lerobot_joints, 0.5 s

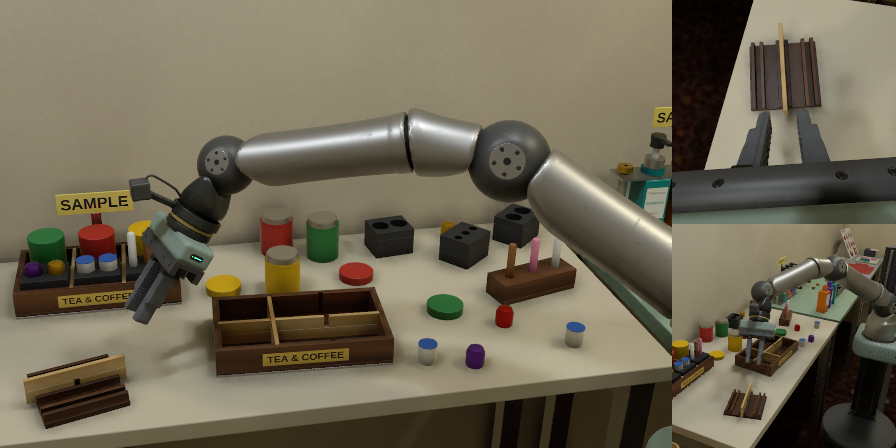R joints 43 56 26 50 6 52 -51, 749 -334 929, 57 16 -81, 27 -96 0, 24. Torso joints 420. Camera 745 754 1573, -21 -87 -44, -97 23 2
{"j1.pos": 42.8, "j2.pos": 56.4, "j3.pos": 25.7, "j4.pos": 49.5, "j5.pos": 6.2, "j6.pos": 51.7, "j7.pos": -51.2, "grip.pos": 22, "t1.pos": 420.0}

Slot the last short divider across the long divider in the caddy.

{"j1.pos": 42.1, "j2.pos": 56.9, "j3.pos": 25.4, "j4.pos": 48.8, "j5.pos": 6.0, "j6.pos": 51.6, "j7.pos": -50.4, "grip.pos": 22, "t1.pos": 420.0}
